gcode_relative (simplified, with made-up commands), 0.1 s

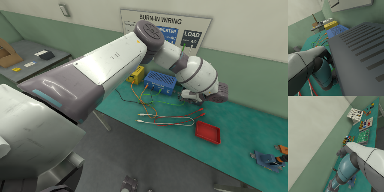R 360 -540 303, 87 45 -19, 43 -89 -12, 119, tips 21 -14 152, 30 130 154, 6 130 155. L 713 -53 33, 17 0 -99, 0 -100 0, 0, tips 25 -45 132, 27 -70 135, 9 -56 79. Base. Head 26 51. Camera 190 34 622, 57 28 -77, 44 -90 0

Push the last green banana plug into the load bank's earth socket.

T2 G91 G1 X1.4 Y-0.6 Z0.1
